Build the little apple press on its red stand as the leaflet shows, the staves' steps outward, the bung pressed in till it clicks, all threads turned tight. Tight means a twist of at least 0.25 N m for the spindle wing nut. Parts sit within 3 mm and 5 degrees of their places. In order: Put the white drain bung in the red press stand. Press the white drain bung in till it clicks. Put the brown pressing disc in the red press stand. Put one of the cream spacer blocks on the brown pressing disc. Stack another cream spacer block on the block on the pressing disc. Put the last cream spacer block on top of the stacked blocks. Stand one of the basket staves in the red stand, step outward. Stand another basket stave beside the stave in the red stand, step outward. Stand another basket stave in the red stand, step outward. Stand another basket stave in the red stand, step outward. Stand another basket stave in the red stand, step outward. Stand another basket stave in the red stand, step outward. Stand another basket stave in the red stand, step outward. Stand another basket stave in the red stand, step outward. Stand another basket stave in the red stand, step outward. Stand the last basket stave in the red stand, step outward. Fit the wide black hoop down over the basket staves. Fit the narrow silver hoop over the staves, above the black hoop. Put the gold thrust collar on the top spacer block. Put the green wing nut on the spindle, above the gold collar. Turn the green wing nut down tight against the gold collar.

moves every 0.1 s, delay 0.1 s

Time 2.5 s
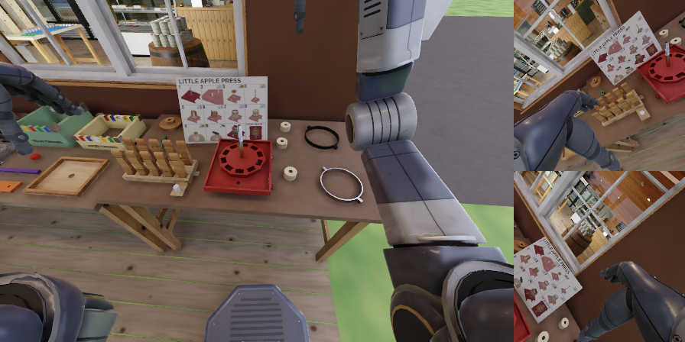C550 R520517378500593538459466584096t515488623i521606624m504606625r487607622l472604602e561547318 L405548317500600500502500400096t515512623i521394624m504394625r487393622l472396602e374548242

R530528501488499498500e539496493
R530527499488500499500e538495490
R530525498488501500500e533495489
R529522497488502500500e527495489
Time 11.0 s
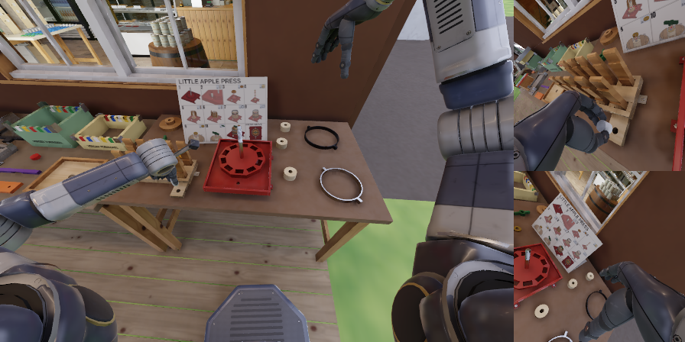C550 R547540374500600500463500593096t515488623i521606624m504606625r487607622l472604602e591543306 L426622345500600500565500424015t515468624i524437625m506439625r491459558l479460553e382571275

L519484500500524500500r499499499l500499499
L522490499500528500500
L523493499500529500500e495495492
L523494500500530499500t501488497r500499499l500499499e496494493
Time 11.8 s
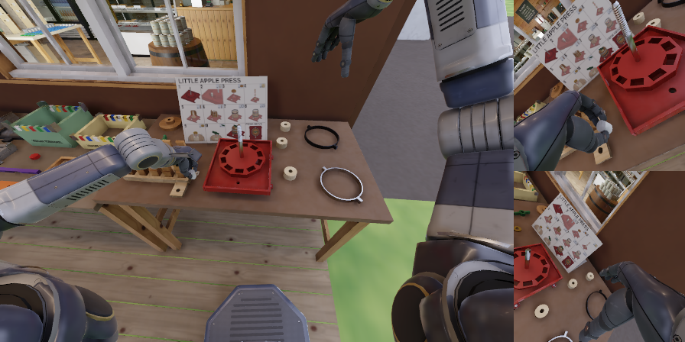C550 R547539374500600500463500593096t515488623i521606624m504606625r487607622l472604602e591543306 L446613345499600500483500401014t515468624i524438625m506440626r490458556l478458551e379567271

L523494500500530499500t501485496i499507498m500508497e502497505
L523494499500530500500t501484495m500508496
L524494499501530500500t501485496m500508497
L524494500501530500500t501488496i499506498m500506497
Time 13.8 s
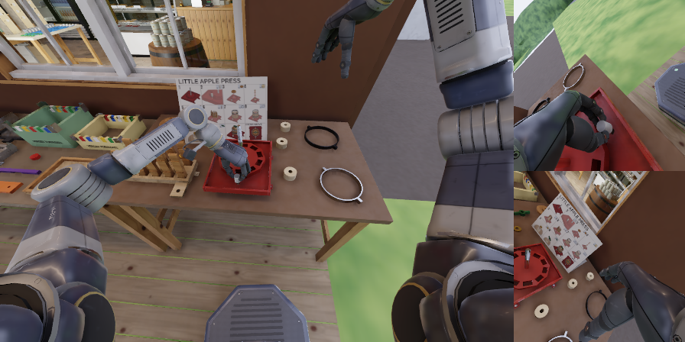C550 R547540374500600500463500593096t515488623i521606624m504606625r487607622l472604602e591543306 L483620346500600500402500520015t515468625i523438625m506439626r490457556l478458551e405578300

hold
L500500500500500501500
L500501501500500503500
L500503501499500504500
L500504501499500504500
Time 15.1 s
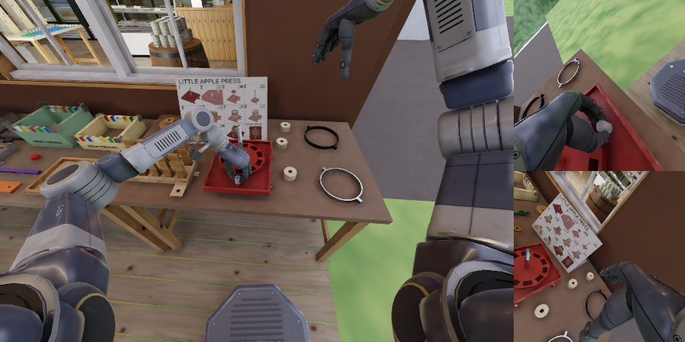C550 R547540374500600500463500593096t515488623i521606624m504606625r487607622l472604602e591543306 L483624347494600499402495520014t515468624i523438625m506440625r490457556l478458551e407577302

hold
hold
Lt500492498i499504499m500505498
L498505499t500500501i500501500m500501500
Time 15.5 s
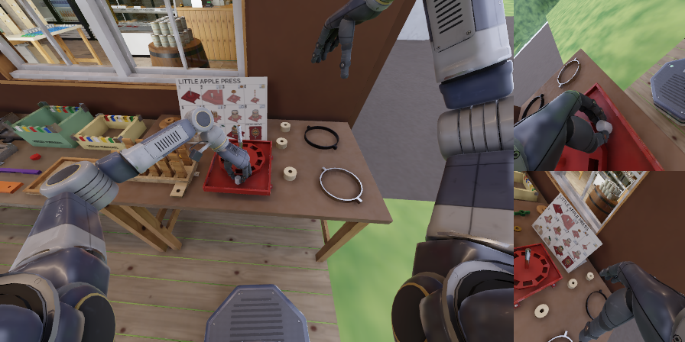C550 R547540374500600500463500593096t515488623i521606624m504606625r487607622l472604602e591543307 L483624347494600499402495520014t515468624i524438625m506439626r490457556l478458551e407577302

Lt500501500i500498500m500498500
Lt500502500i500497500m500497500
L499501499499500500500t500503499i500496500m500496500
L500498498t500507500i500493500m500492500r500501502l500501501
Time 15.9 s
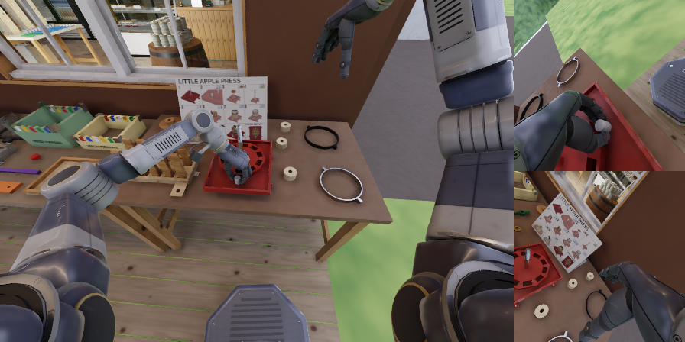C550 R547540374500600500463500593096t515488623i521606624m504606625r487607622l472604602e591543306 L482625347494600498402495520020t515471625i524435625m506436626r490457556l478458551e407578302

L500492498r500500504l501502505
L500486499i500498500r500501504l500501503
L500482499t500501500m500499500r500503504l501502503
L500481499r500502504l501502503e500487503
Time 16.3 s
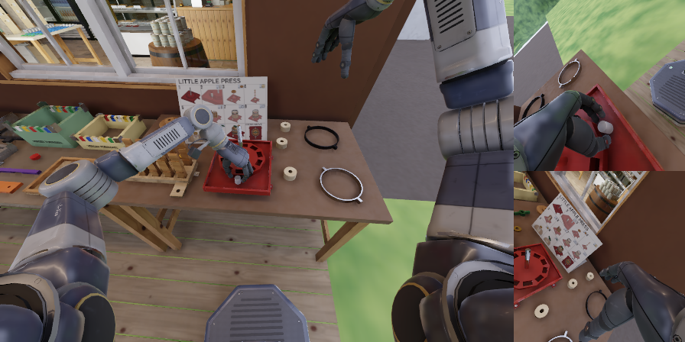C550 R547540374500600500463500593096t515488623i521606624m504606625r487607622l472604602e591543306 L482620347494600498402495520032t515476625i524430625m506430626r490459561l478460555e407576302

L500488499r500502503e500491502
Lr500500502l500500502
Lr500500502l500500502
hold
Lr500500502
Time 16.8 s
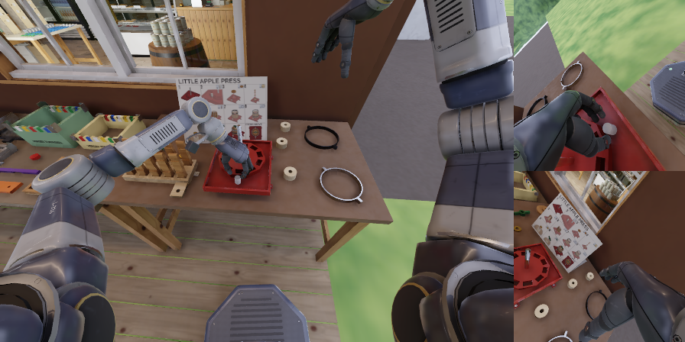C550 R547540374500600500463500593096t515488623i521606624m504606625r487607622l472604602e591543306 L482617347494600498402495520031t515476625i524431625m506430626r490460565l479462559e407573303

Ll500499501
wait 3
Lt500494500i500505500m500506500
hold
Lt500494500i500505500m500506500
L500500498501500499500t500495500i500505500m500506500
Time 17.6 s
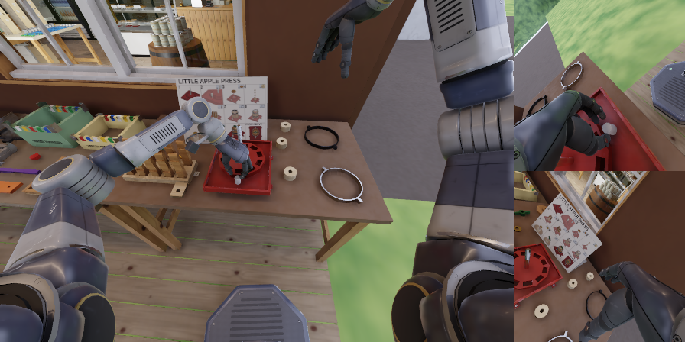C550 R547540374500600500463500593096t515488623i521606624m504606625r487607622l472604602e591543306 L482617347494600498402495520022t515471625i524435625m506435626r490460566l479461560e407573303

L500501498501500498500t500495500i500505500m500506500
L500502498501500497500t500495500i500505500m500506500
L500502498501500497500t500495500i500505500m500506500
L501502498501500498500t500495500i500505500m500506500
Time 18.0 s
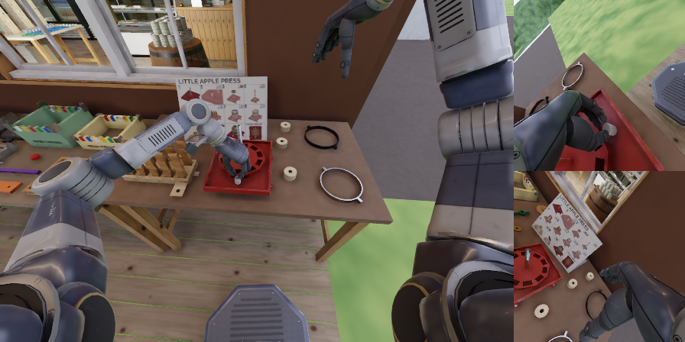C550 R547540374500600500463500593096t515488623i521606624m504606625r487607622l472604602e591543306 L483618347498600499402498520009t515465625i524441625m506442626r490460566l479461560e405575301

L501502498501500498500t500495500i500505500m500506500
L500502498t500494500i500506500
L500500499500500499500t500497499i500502499m500502499
L500500499t500493498i499504499m500504498r500499499l500500499
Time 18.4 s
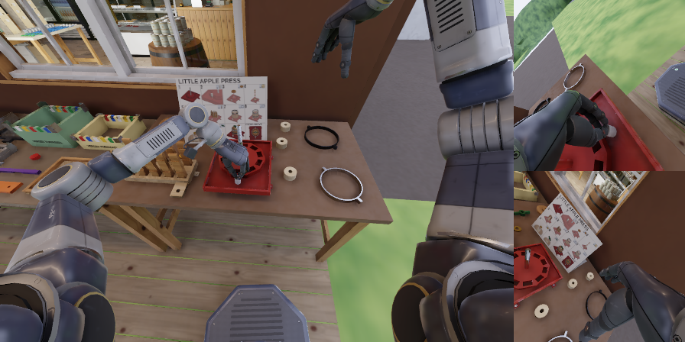C550 R547540374500600500463500593096t515488623i521606624m504606625r487607622l472604602e591543306 L483619346500600500402500520000t515459625i524447626m506449626r490460566l479461560e405577301

Lt501488496i498505498m500506497r500500497l500500497
Lt501485494i498507497m500507496l501500497
Lt500495498i499503499m500503499r500500497l501499497
L499502499t500498499i500501499m500502499r500500497l501499498
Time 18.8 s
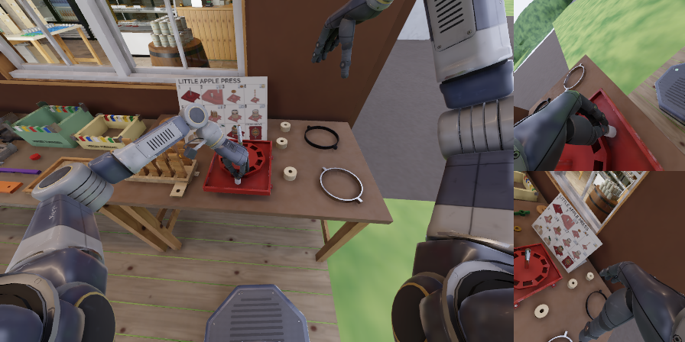C550 R547540374500600500463500593096t515488623i521606624m504606625r487607622l472604602e591543306 L483619346500600500402500520000t516456624i523448625m507450625r490460563l479461557e405577301

L499505499r500500497l500500498
L500506499r499499498l500500498
L500508499t500495498i500503500m499502499l500500499
L500511499t500490496i499505498m499505497
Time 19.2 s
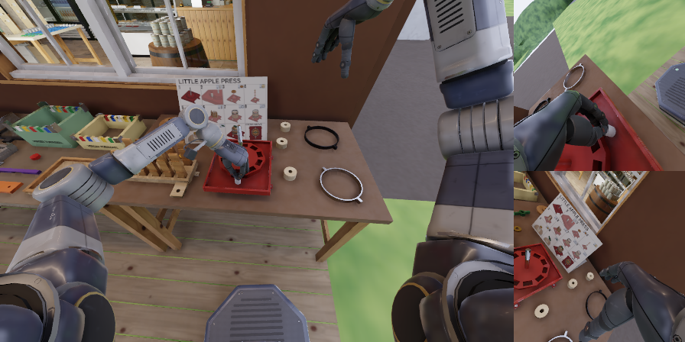C550 R547540374500600500463500593096t515488623i521606624m504606625r487607622l472604602e591543307 L483620347501600500402501520000t516457624i524448625m507450625r490460560l479460554e405578301

L500513500t500487495i498507497m499507496r500499498l500499499
L500514500m499506497l500499498
L500512500r500499497
L500513499l500499498
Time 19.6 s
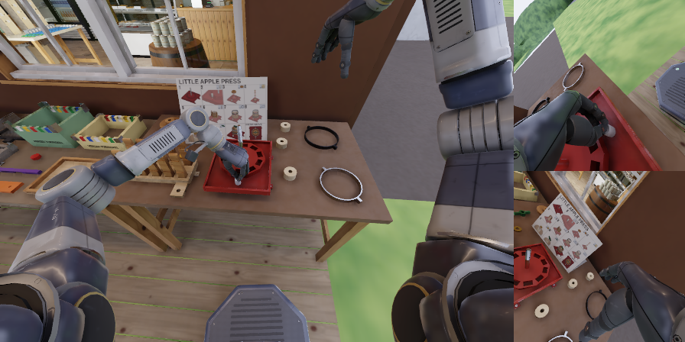C550 R547540374500600500463500593096t515488623i521606624m504606625r487607622l472604602e591543307 L483621347501600500402501520000t516455623i524448625m506451624r490459558l478459553e405579301

L500515499r500499498
Lr500499499
L500516500
hold
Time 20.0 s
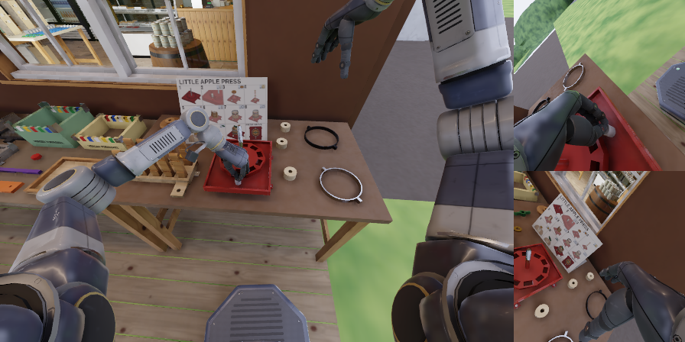C549 R547540374500600500463500593096t515488623i521606624m504606625r487607622l472604602e591543308 L483622347501600500402501520000t516454623i524447625m505451624r490458556l478458551e406579302

L500516499
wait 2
L500504500
L500506500
L500500500
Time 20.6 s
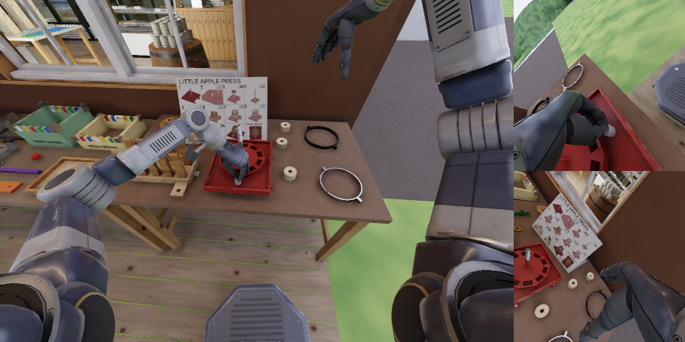C550 R547540374500600500463500593096t515488623i521606624m504606625r487607622l472604602e590543307 L483621347500600500402500520000t517454623i524447625m505452624r490457556l478458551e406579301

L499493498500501501500
L500485499r500499499
L500481499
L500484499e501490503
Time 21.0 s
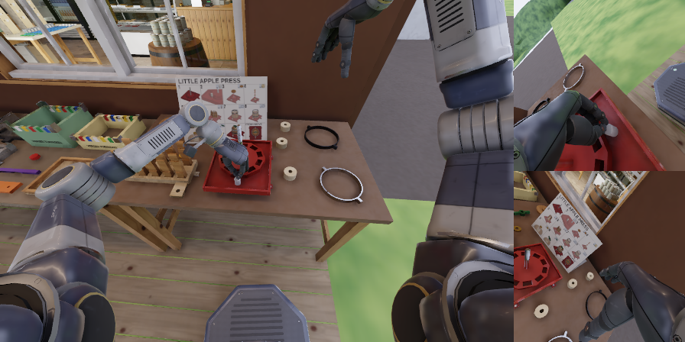C550 R547540374500600500463500593096t515488623i521606624m504606625r487607622l472604602e591543306 L483616347499600500402499521000t516454623i524447625m505452624r490457556l478458551e406576301

L499489499e500491502
L499495499
Lt500493498i498506498m500503499l500500499
Lt499500500i499503499m501500500
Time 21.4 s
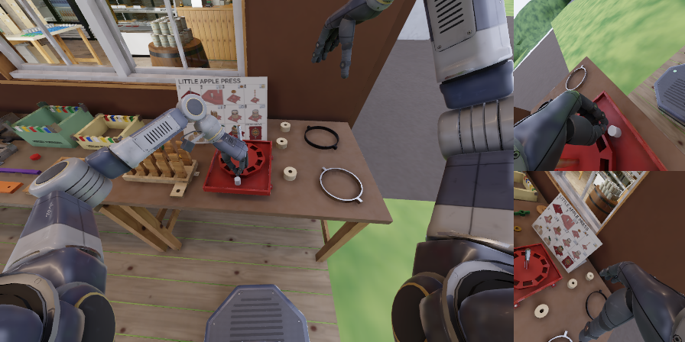C550 R547540374500600500463500593096t515488623i521606624m504606625r487607622l472604602e591543306 L483614347499600500402500521000t516455623i524447625m506452624r490457555l478458550e405574302

Lt499500500i500502500m500499501r500501502l501501501
L500500498t499500499r500501503l501501503
L500500495r500501503l501501503
L500500491r500501502l501501502
L500499486i499502499r500501502l500501502
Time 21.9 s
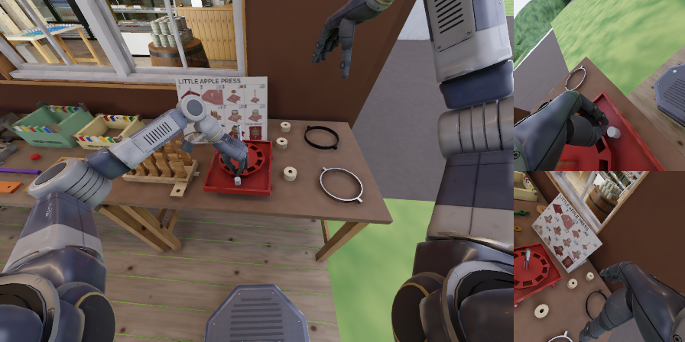C550 R547540374500600500463500593096t515488623i521606624m504606625r487607622l472604602e591543306 L483614345499600500402499521000t516456623i524447626m505451625r490458559l479459553e404575301

L500499481
L500500479l500500501
L500500480
L501500485
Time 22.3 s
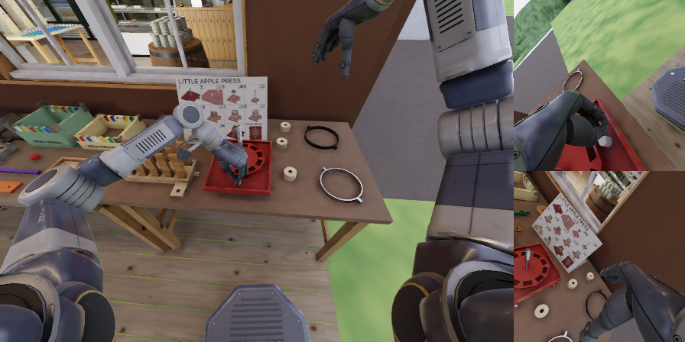C550 R547540374500600500463500593096t515488623i521606624m504606625r487607622l472604602e591543306 L483613337499600500402499521000t516456623i524447625m505451625r490459560l478460555e401577297

L500500490e497498498
L500500494
hold
hold
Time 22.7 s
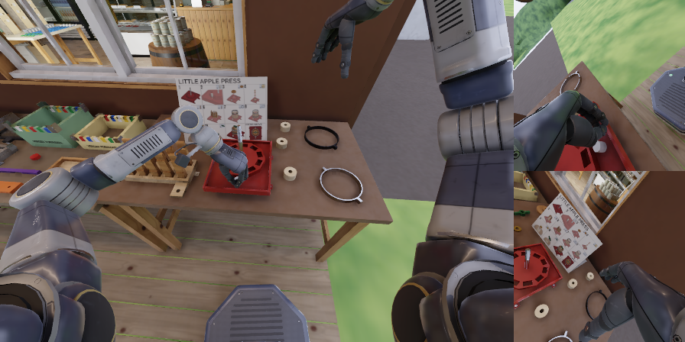C550 R547540374500600500463500593096t515488623i521606624m504606625r487607622l472604602e591543306 L483614334499600500402499521000t516456623i524447625m505451625r490459560l478460555e399576296

hold
R500497498 L500497499i499502499
R500491498e499491501 L500490499e501491501
R500483499e499483501 L500482499e501482501
R500477498e498478501 L500477499e501479501
R500475498e496477501 L500476498e501480502
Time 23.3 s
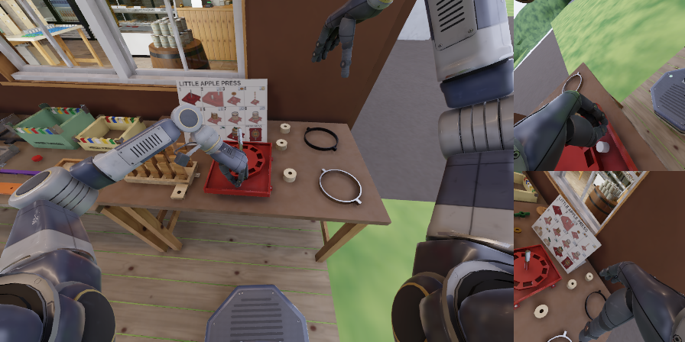C550 R547539374500600500463500593096t515488623i521606624m504606625r487607622l472604602e591541306 L483613334499600500402499521000t516456623i523447625m505451625r490459560l478460555e399574296

R499479499e497481501 L500480499e501482501
R499483499e499484501 L500484499e502483501
R500489499e502487501 L500489499e501485500
L500495499
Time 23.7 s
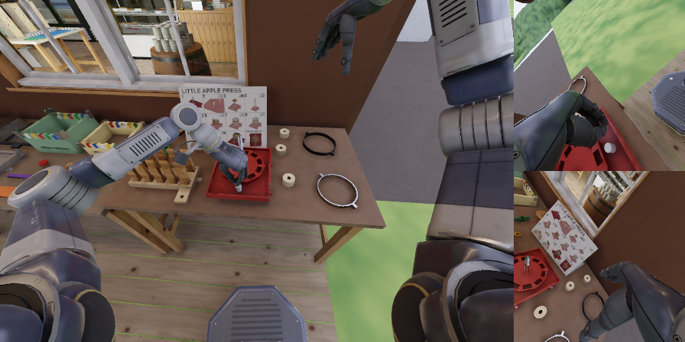C550 R547539374500600500463500593096t515488623i521606624m504606625r487607622l472604602e591542306 L483612334499600500402499521000t516456623i523447625m505451625r490459560l478460555e399575297

hold
hold
hold
hold
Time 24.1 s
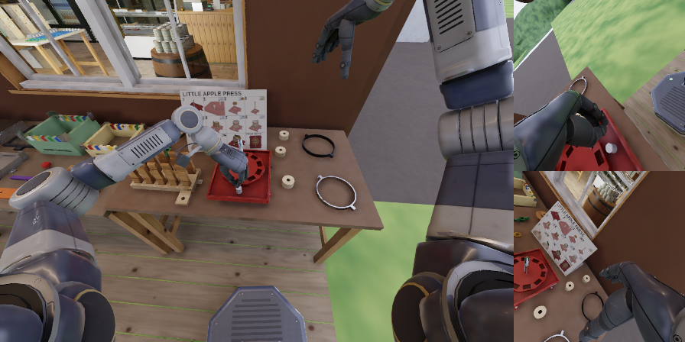C550 R547540374500600500463500593096t515488623i521606624m504606625r487607622l472604602e591543306 L483613334499600500402499521000t516456623i523447625m505451625r490459560l478460555e399576296

hold
Re492507507
Re487513511
Re486512511
hold
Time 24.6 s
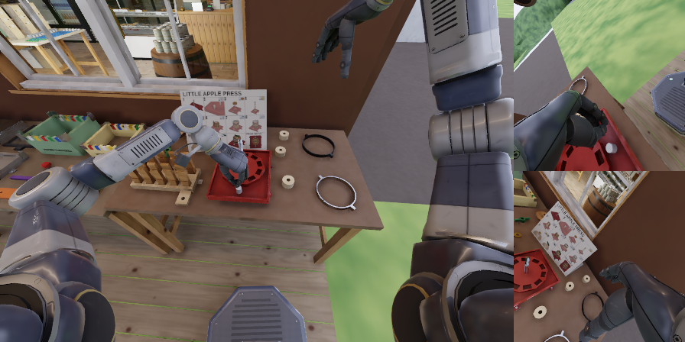C550 R547540374500600500463500593096t515488623i521606624m504606625r487607622l472604602e587547309 L483613334499600500402499521000t516456623i523447625m505451625r490459560l478460555e399576296

hold
hold
hold
B505501502
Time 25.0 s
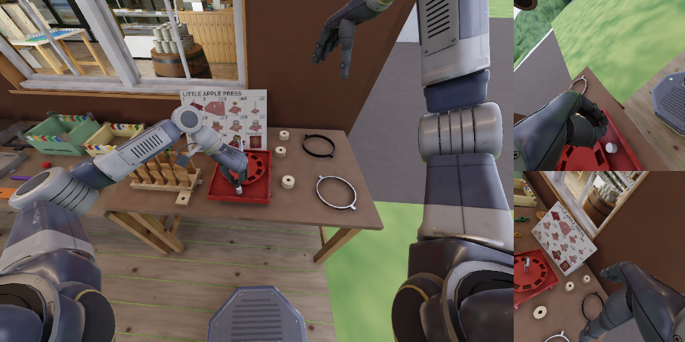C550 R547540374500600500463500593096t515488623i521606624m504606625r487607622l472604602e587548310 L483613334499600500402499521000t516456623i523447625m505451625r490459560l478460555e399576296

B513503506
B522505510
B529506514
B536507517
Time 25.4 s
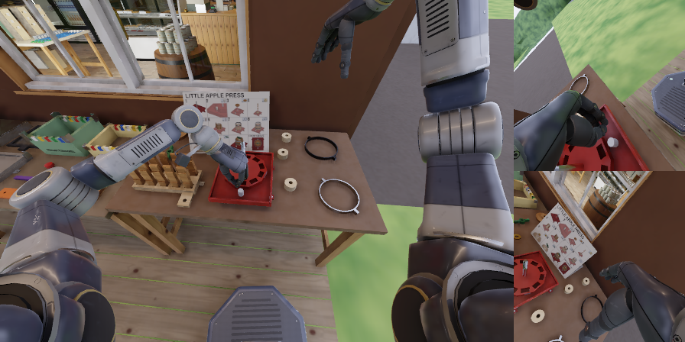C549 R547540375500600500463500593096t515488623i521606624m504606625r487607622l472604602e585548314 L483613335499600500402499521000t516456623i523447625m505451625r490459560l478460555e398576299

B542509519
B546510520
B549511522
B551511524
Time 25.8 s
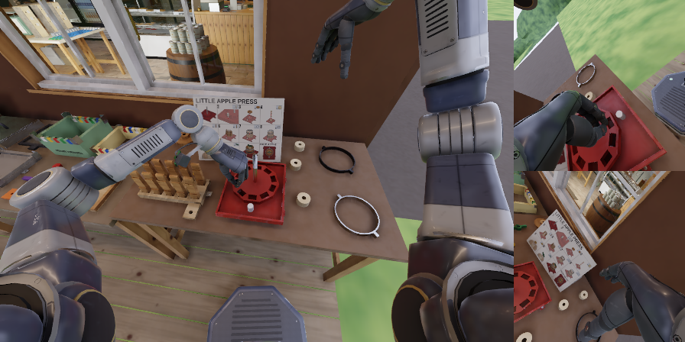C550 R547540374500600500463500593096t515488623i521606624m504606625r487607622l472604602e585548314 L483614334499600500402499521000t516456623i523447625m505451625r490459560l478460555e398576299

B551511524
B550511523
B548510522
B545509520
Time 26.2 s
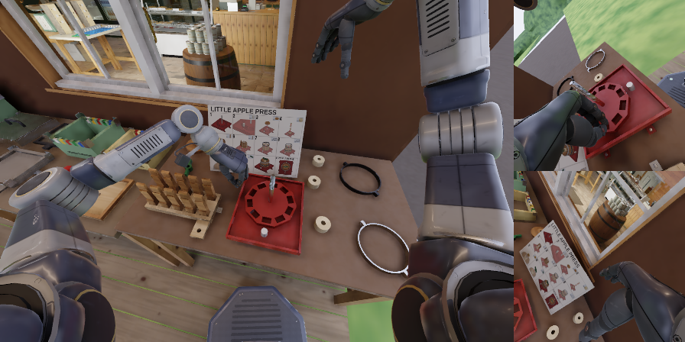C550 R547540374500600500463500593096t515488623i521606624m504606625r487607622l472604602e585548313 L483614334499600500402499521000t516456623i523447625m505451625r490459560l478460555e398576298

B539508518
B533507515
R500498496 B526506512
B518504509
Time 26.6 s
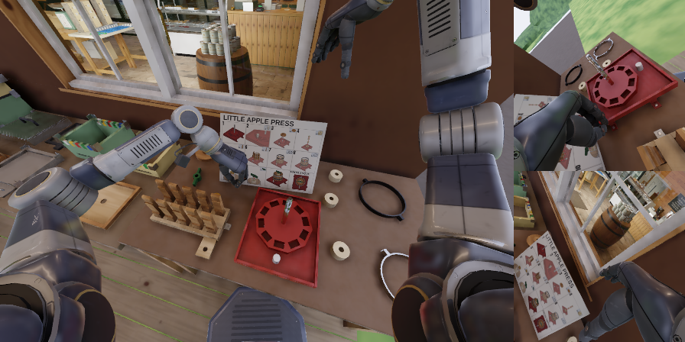C550 R547540373500600500463500593096t515488623i521606624m504606625r487607622l472604602e586548310 L483614334499600499402500521000t516456623i523447625m505451625r490459560l478460555e399576296

B510502505
hold
hold
hold
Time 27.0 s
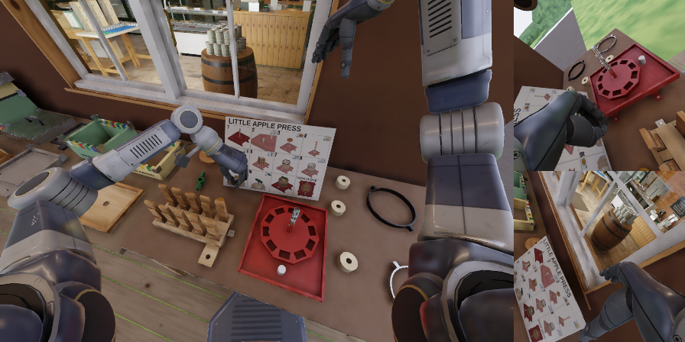C550 R547540373500600500463500593096t515488623i521606624m504606625r487607622l472604602e587548309 L483613334499600500402500521000t516456623i523447625m505451625r490459560l478460555e399576296

hold
hold
hold
hold
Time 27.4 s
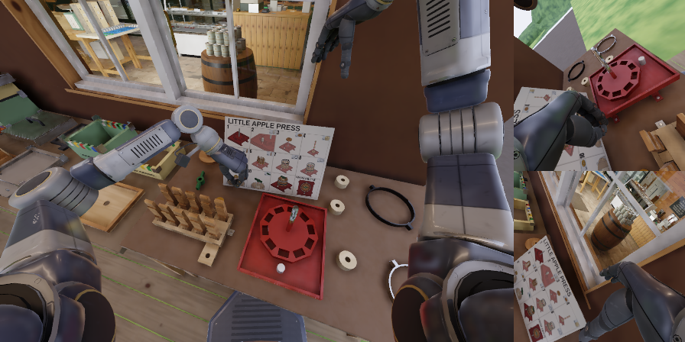C550 R547540374500600500463500593096t515488623i521606624m504606625r487607622l472604602e587548310 L483614334499600500402499521000t516456623i523447625m505451625r490459560l478460555e399576296

hold
hold
Lt499504501i501496501m500500499
Lt499516503i502481504m499508486r500500501
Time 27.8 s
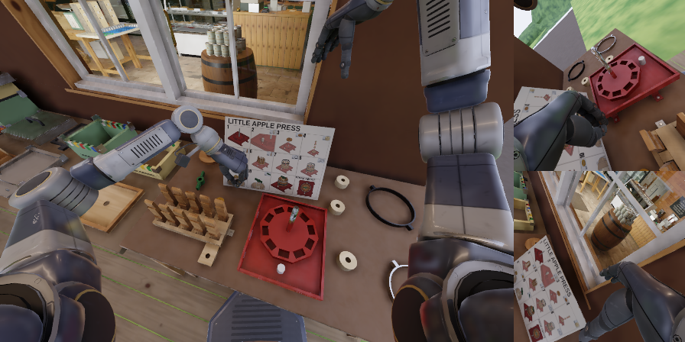C550 R547540374500600500463500593096t515488623i521606624m504606625r487607622l472604602e587548310 L483613334499600500402499521000t516457623i523447625m505451625r490459560l478460555e399576297

Lt498536504i498464503m499511468r500500502l501500501
Lt497549499i495459498m499505459l501501502
Lt500536497i492469495m501497470r500500502l500501504
Lt501522496i493482495m502495484r500500502
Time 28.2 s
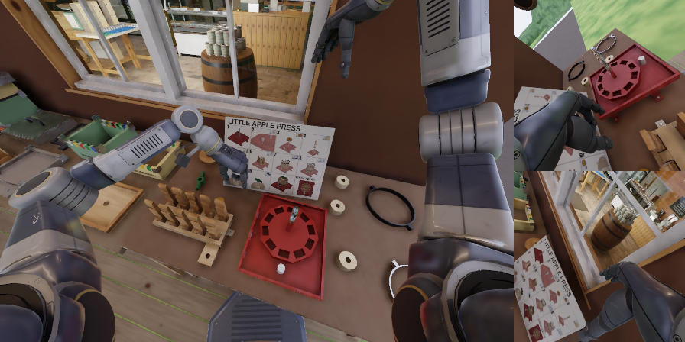C550 R547540374500600500463500593096t515488623i521606624m504606625r487607622l472604602e587548310 L483614334499600500402499521049t514498626i521408628m504461585r490459562l479461556e399576296

Lm502499495r500500502l500500502
Lm501499496r500500502
hold
Lt500497501i500503501r500501502
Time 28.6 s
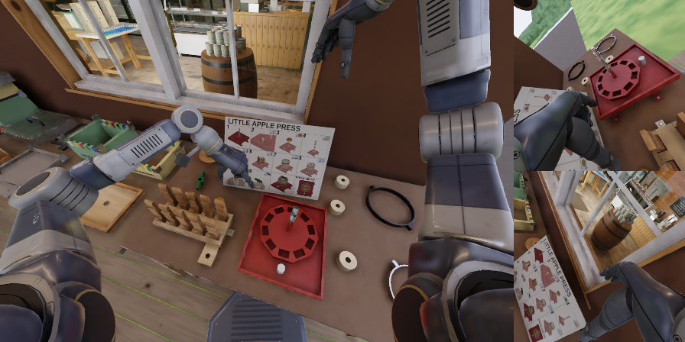C550 R547540374500600500463500593096t515488623i521606624m504606625r487607622l472604602e587548310 L483613334499600500402499521072t515512623i516394624m506457574r490459565l479461559e399576296

L499500501500497500500t500489501i500512501
L497501503499494500500
L493502505498490500500t500488500i500508500
L490503508497485500500t500487501i500513501m500500499r500500499
